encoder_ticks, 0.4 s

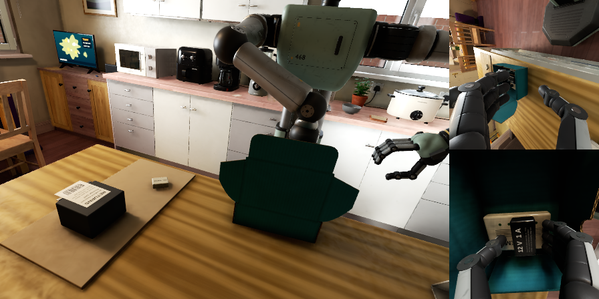R joints 82 4 -113 83 -65 -5 -17, 474 24 869, 0 0 -100, -99 -12 0, 61, tips 0 -40 145, 23 39 147, 0 39 147, -23 39 147. L joints 85 91 -106 123 -49 27 34, 352 270 1019, 0 -70 -71, 0 71 -70, 49, tips 0 34 145, 23 -33 146, 0 -33 146, -23 -33 147. Torso joints 843. Base. Camera 1094 13 1313, -86 -29 -43, -36 93 9
2983,2089,763,2996,1303,1991,1855,61,0,-40,145,23,39,147,0,39,147,-23,39,147,3013,3084,843,3453,1495,2354,2433,49,0,34,145,23,-33,146,0,-33,146,-23,-33,147,843,0,0,2048

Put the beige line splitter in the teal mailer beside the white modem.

2990,2093,768,3004,1297,1994,1859,66,0,-42,145,23,40,147,0,40,147,-23,40,147,3013,3084,843,3453,1495,2354,2433,50,0,35,145,23,-33,146,0,-32,147,-23,-32,147,843,0,0,2048
